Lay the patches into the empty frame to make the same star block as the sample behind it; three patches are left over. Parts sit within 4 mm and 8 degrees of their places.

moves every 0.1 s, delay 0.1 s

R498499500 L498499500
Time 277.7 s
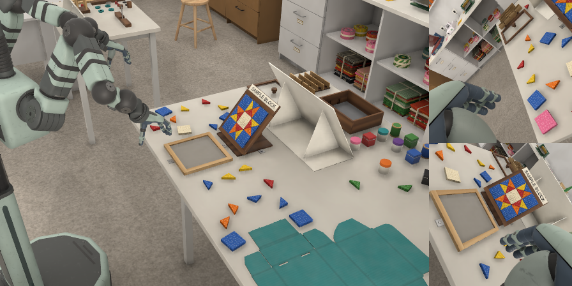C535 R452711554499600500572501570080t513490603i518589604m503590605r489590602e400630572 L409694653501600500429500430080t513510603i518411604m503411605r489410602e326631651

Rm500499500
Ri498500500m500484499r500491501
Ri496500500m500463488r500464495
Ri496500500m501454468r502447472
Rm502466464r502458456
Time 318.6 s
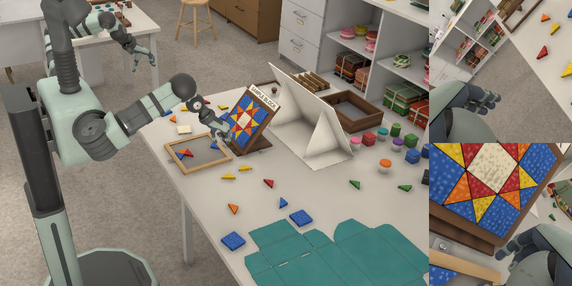C535 R513755606500600499600500495019t513518604i513563605m506537561r492534555e478668556 L425720703500600500422500438080t513510603i518411604m503411605r489410602e342676686

R530499456501510500500
R530499455500510500500
R531498455500510500500
R530498456500510500500
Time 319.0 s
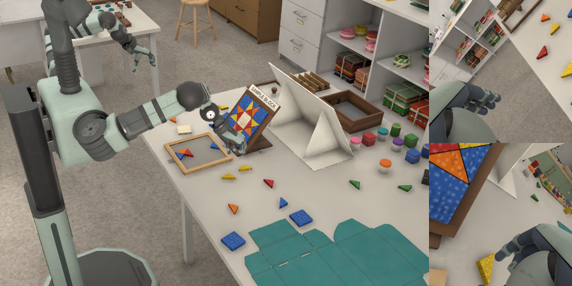C535 R526755587500600499598500481022t512515604i512563605m506537563r492534556e484669543 L425720704500600500422500438080t513510603i518411604m503411605r489410602e342676686

R530499456500511500500
R530499455500511500500
R531499455500510500500
R531499455500510500500e505508478
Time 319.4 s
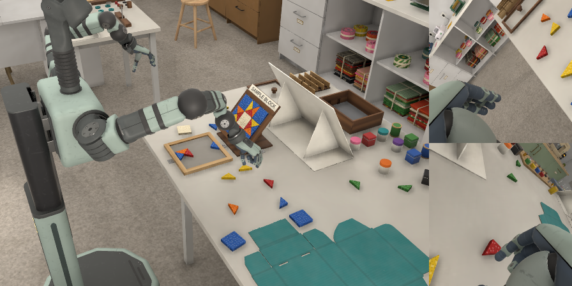C535 R537754571499600500595501468022t512515604i512563605m506537563r492534556e485669535 L425720704500600500422500438080t513510603i518411604m503411605r489410602e342676686

R530499455500510500500
R529499456500510500500
R529499457501509499500
R526499461501507499500
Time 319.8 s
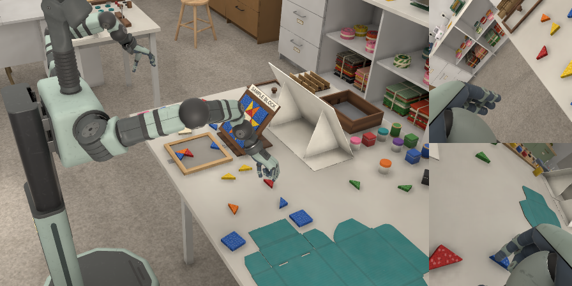C535 R552754550499600500588501453022t512515604i512563605m506537563r492534556e487672524 L425720703500600500422500438080t513510603i518411604m503411605r489410602e342676686

R522499466500506500500
R517499474500504500500
R512499481500503500500
R506499489
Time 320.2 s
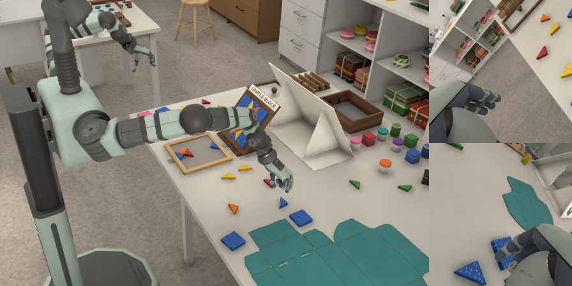C535 R560754539499600501585501447022t512515604i512563605m506537563r492534556e488674522 L425720703500600500422500438080t513510603i518411604m503411605r489410602e342676686

hold
hold
hold
hold
R501508499500501500500
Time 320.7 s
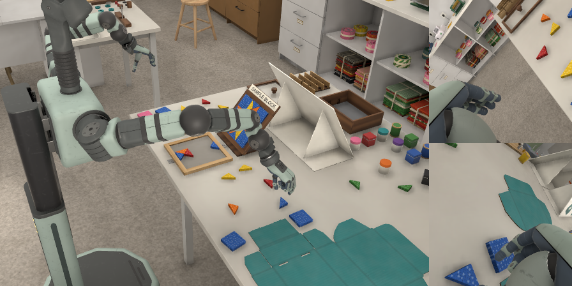C535 R560754538499600500585501447022t512515604i512563605m506537563r492534556e488675521 L425720703500600500422500438080t513510603i518411604m503411605r489410602e342676686

R502517498500502500500
R502524498500502499500
R501525498500501499500t500501500i500499500
R500521499500501500500t500505500i500496500
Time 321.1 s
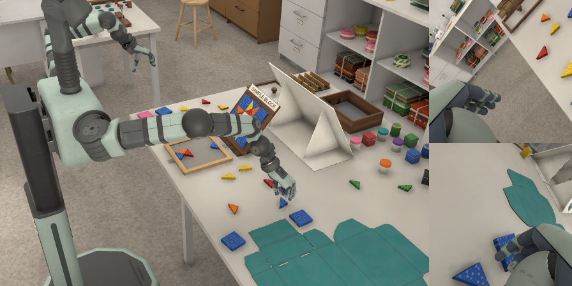C535 R561762538500600500584500445022t512515604i512563605m506537563r492534556e489679523 L425720703500600500422500438080t513510603i518411604m503411605r489410602e342676686

R499515499t500508500i500492500
R499509499t500510500i500490500
Rt500502500i500497500m500500499r500500499
Rt501503499i501497499m500500497r500500497
